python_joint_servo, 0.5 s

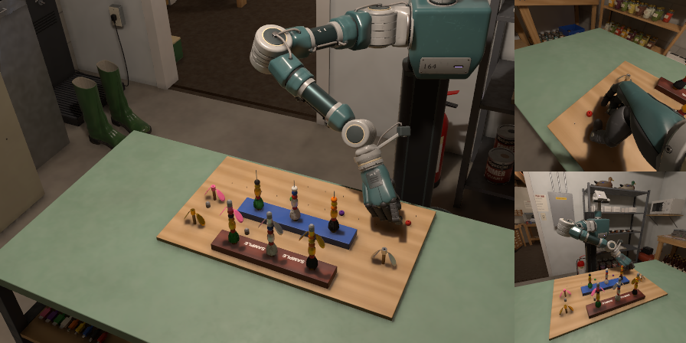R joints 102 57 -123 113 -127 29 -93, 547 -112 40, -1 45 -89, 100 2 0, 16, tips 17 25 107, 17 69 107, 6 43 74, -10 40 66, -22 39 59. Torso joints 622. Base. Camera 1659 -247 1054, -77 -14 -62, -13 99 -6
arm.servo_j([1.785, 0.996, -2.140, 1.975, -2.208, 0.505, -1.624])
arm.gripper.move(0.016)
arm.move_thumb(0.017, 0.025, 0.107)
arm.move_index(0.017, 0.069, 0.107)
arm.move_middle(0.006, 0.043, 0.074)
arm.move_ring(-0.010, 0.040, 0.066)
arm.move_little(-0.022, 0.039, 0.059)
torso.move(0.622)
base.move(0.000, 0.000, 0.000)

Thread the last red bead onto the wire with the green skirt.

arm.servo_j([1.747, 0.924, -2.149, 1.895, -2.057, 0.394, -1.853])
arm.move_ring(-0.010, 0.041, 0.066)
